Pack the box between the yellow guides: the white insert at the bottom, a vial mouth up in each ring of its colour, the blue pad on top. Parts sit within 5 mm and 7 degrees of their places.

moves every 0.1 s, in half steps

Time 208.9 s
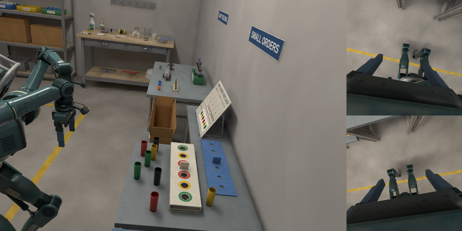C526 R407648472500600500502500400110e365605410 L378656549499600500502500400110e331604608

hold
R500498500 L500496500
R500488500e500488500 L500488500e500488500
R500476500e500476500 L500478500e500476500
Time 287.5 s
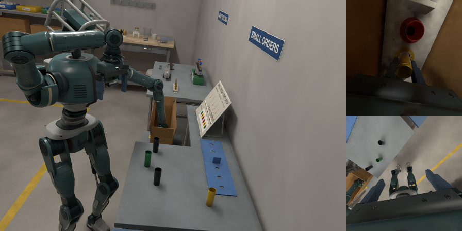C526 R450598480500600500442500419110e380556456 L504772636500600500600500500033e486643642

L500532500
L500524500
L500516500
L500508500
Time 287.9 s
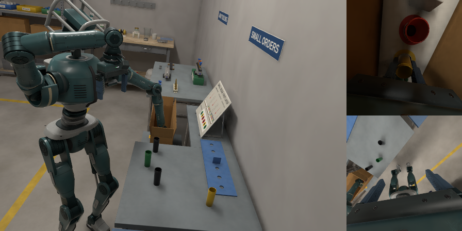C526 R450598480500600500442500419110e380556456 L504776636500600500600500500033e484649640

hold
hold
L499502502500500500513
hold
hold
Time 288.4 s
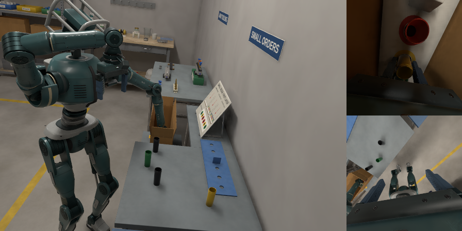C526 R450599480500600500442500419110e380556456 L504776636500600500600500500044e484649640

hold
hold
L501500498
hold
hold
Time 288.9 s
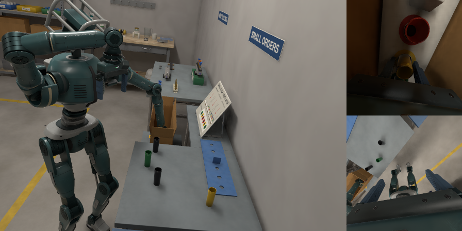C526 R450598480500600500442500419110e380556456 L504776636501600500600499500046e484649640

hold
L502474501
L502446501
L499412502
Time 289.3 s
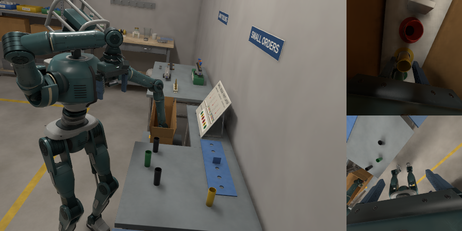C526 R450599480500600500442500419110e380556456 L504769636501600500600499500046e486643642

L498388501499500502503
L498374501
L498372501
L500370500500502500500
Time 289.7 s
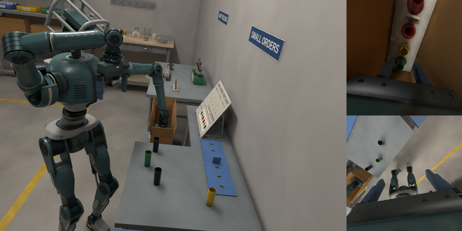C526 R450599480500600500442500419110e380556456 L504742636500600500600500500049e482621657

L500370500
L499370502
L499372502500500500503
L499372502
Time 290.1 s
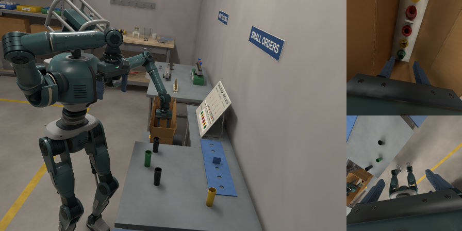C526 R450599480500600500442500419110e380556456 L504714636501600500600499500049e464608670

L500370500501502502504
L507372496501506502500
L522380487502514501506e466492509
L554404471506530502500e518514495
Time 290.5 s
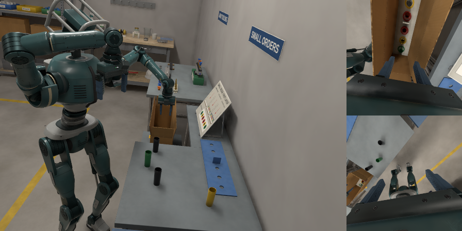C526 R450599480500600500442500419110e380556456 L508688634501600501600499493055e452602674

L583432455510546501504
L605464442513556499500
L613488438513560497500
L613496436512560493500
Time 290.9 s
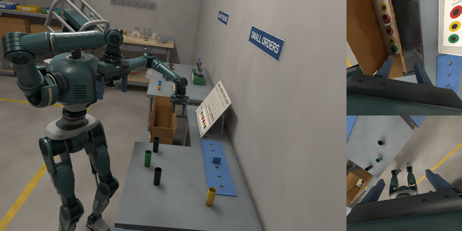C526 R450599480500600500442500419110e380556456 L530681622504599509588501453055e470609667

L616498435510560493503
L616500435509560490500
L616500435509560490500e570522426
L613498436508560488500
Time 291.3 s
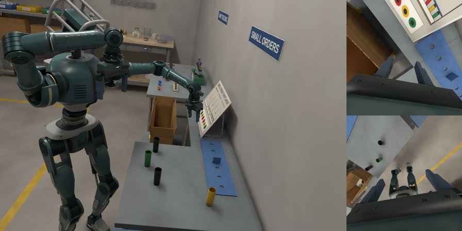C526 R450598480500600500442500419110e380556456 L555681608515598512559500419058e488616651

L608496439506556487500
L584498453505544491500
L557498468504530493500
L529500485502514494500
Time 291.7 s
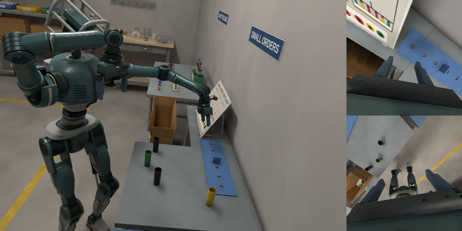C526 R450599480500600500442500419110e380556456 L571681599523597509534501406058e497619637

hold
hold
hold
B501499495
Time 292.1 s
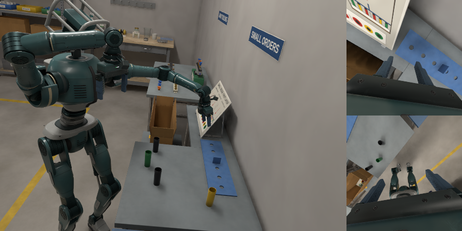C526 R450598480500600500442500419110e380556456 L571681599524597509534500406058e497619637

L500500500 B503497482
B506494465
B509492450
B510490440
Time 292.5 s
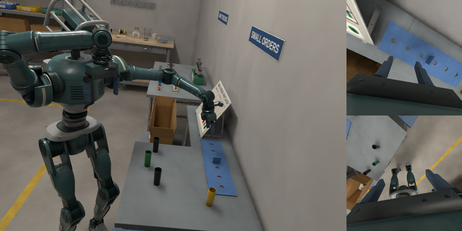C526 R443598471500600500434500424110e371556454 L574681578525597507525500403058e504619623

B510489437
B510490441
B509492451
B506494465
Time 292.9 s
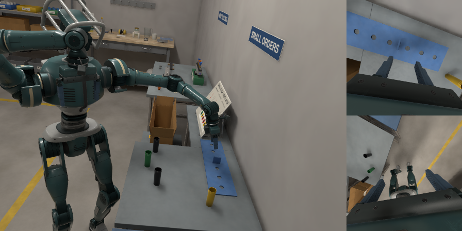C526 R425599455500600501421500438110e353556452 L575681535526597502506501400058e514619595

B503497483
B502500489
B506501479
B511501461
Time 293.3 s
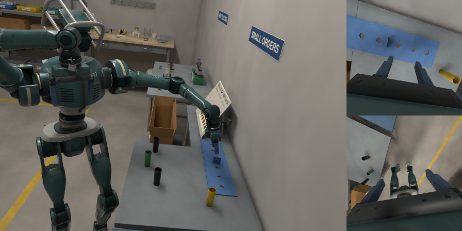C526 R421598452500600500418500443110e348556452 L575681523526597500500500400058e517619586

L500500494500502500500 B516501446
B519501438
B519501437
B516501443
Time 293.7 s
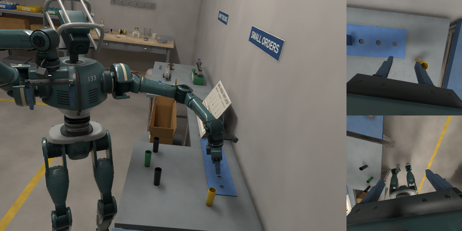C526 R409599442500600501410500457110e336556454 L572681487525597496483500401058e525619557

L499500502 B513501455
B508501472
hold
hold
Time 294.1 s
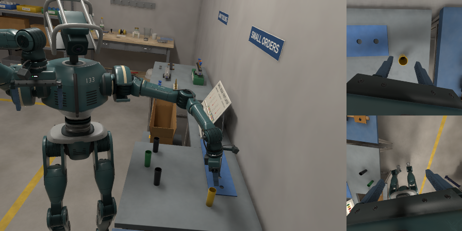C526 R401599437500600501406500465110e330556457 L568681468525597494475500403058e528619541

hold
hold
hold
hold
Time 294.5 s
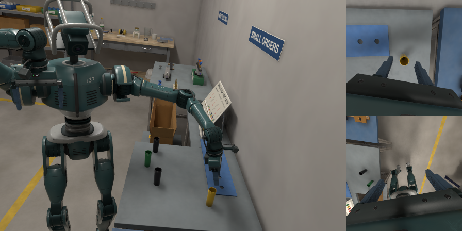C526 R401599437500600501406500465110e330556457 L568681468525597494475500403058e528619542

hold
L497522497
L496544493
L496550493500502500500
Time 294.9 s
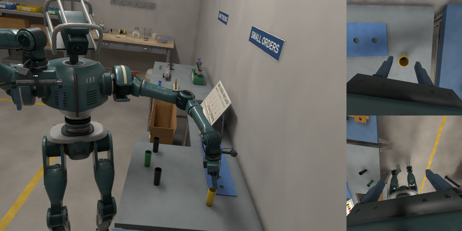C526 R401598438500600501406500465110e330556457 L567685468525597494475500403058e528620540

L496542493
L497526495
hold
hold
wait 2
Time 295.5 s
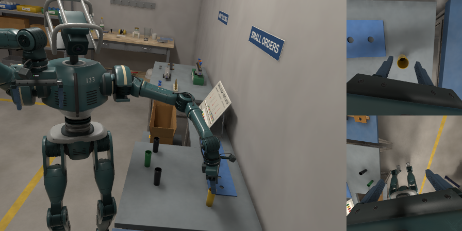C526 R401599437500600501406500465110e330556457 L567691467525597493474500404058e527622539

hold
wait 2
L501514502
L503530503
L501546502
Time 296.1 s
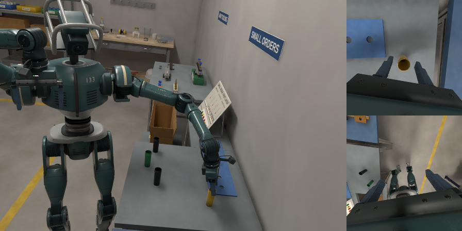C526 R401598438500600501406500465110e330556457 L567695467525597493474500403058e527623539

L500550500500500500488
L500544500
L502532501
L500516500
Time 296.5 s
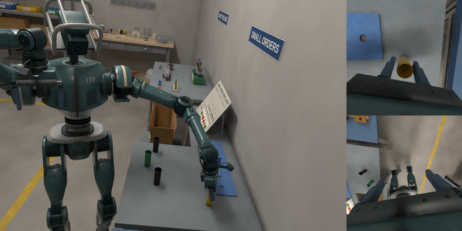C526 R401598437500600501406500465110e330556457 L568704467525597493474500403046e526627536

hold
hold
L500500500500500500460
L500500500500500500460
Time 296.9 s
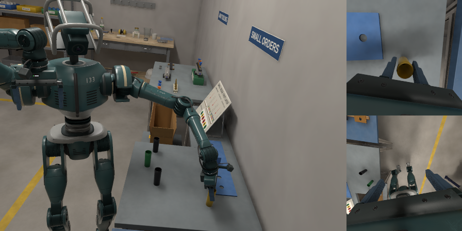C526 R401598437500600501406500465110e330556457 L567704467525597493474500403036e526627536

L500500500500500500460
hold
hold
hold
L500478500
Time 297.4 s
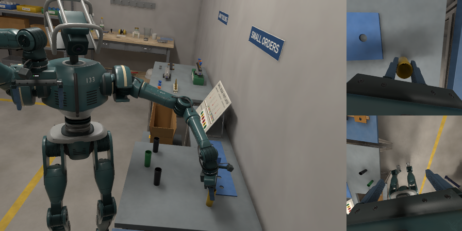C526 R401599437500600501406500465110e330556457 L567704467525597493474500403032e526627536

L500452500
L499422502
L498406508500498500500
L489402524500488500500
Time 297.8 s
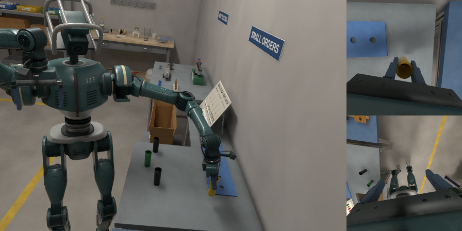C526 R401599437500600501406500465110e330556457 L567686468525596493475500403032e527622541

L481410545502478501500
L470434572501464502500
L457462596499452502500
L451486611500444500500
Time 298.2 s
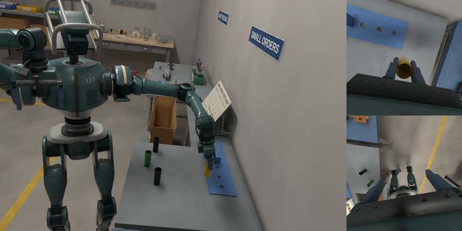C526 R401599437500600501406500465110e330556457 L559674485527596500504499400032e528616555

L449498617501442502500
L449504617501442502500
L447504616501440502500
L448504614501440502500
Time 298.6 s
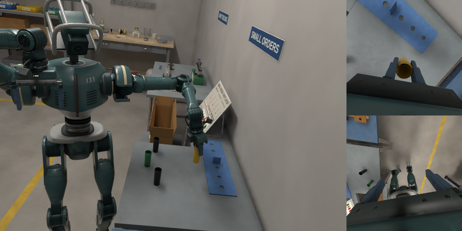C526 R401599437500600501406500465110e330556457 L548674510524596511546499411032e525611575

L448504614501442502500e465478588
L448504612501444502500
L451504603499448502500
L461502581499458502500
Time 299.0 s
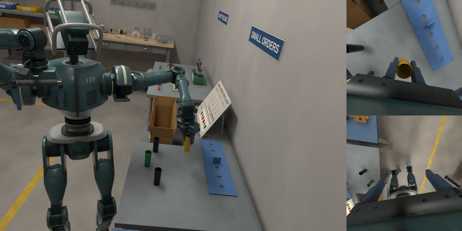C526 R401598438500600501406500465110e330556457 L539674530518597519574499433032e516606592

L473502553501472502500
L487502525502486501500
hold
hold
hold
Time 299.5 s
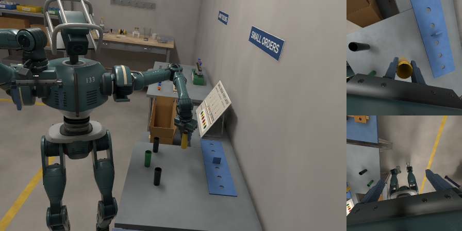C526 R401599437500600501406500465110e330556457 L535674537515597521582500443032e512604597

B497501501
B488503505
B476506511
L500500506 B463509516
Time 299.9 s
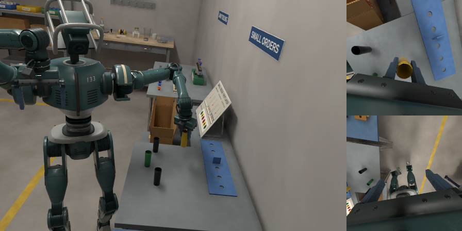C526 R402599440500600501407500464110e331556461 L535674541515596522583500444032e511604604

B453512520
B445514523
B441515525
B439515526
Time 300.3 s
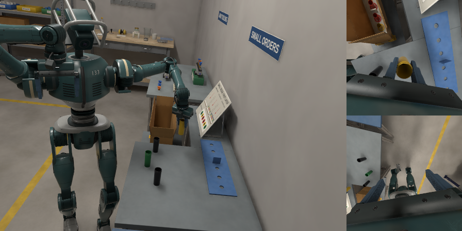C526 R406599467500600501409500457110e333556480 L532674577513597522587500450032e503604635

B440514526
B444514524
B451512521
B460510517
